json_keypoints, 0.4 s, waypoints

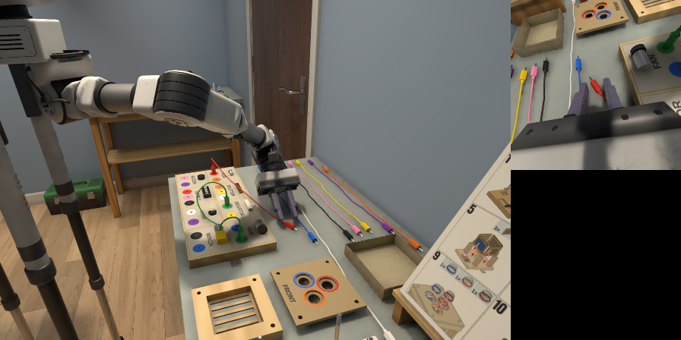R 718 -226 830, 0 -79 -61, -100 0 1, 28. Base. Camera 455 -869 1285, 25 87 -43, 96 -28 -3
{"arm": {"points": [717.9, -130.8, 903.6, 741.7, -225.7, 830.0, 693.6, -225.9, 830.4]}, "base": [0.0, 0.0, 0.000]}

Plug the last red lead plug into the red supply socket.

{"arm": {"points": [720.9, -136.4, 890.1, 743.6, -231.5, 816.5, 695.5, -231.1, 816.9]}}
